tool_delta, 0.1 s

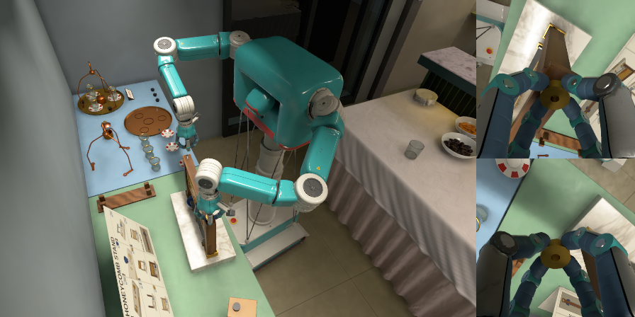R -178 930 979, 0 100 0, 23 0 -97, 19, tips 0 -16 122, 16 0 123, 0 17 122, -17 0 122. L -55 867 575, 0 100 0, 10 0 -100, 20, tips 0 16 123, 17 0 122, 0 -17 123, -17 0 122. Base. Camera 1160, 3 71 70, 100 -4 0

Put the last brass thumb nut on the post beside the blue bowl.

R497518449501501482485t500530478i459501463m499460465r537501470 L500500499500500500485t500477486i471499481m500533477r528500481 B500500500
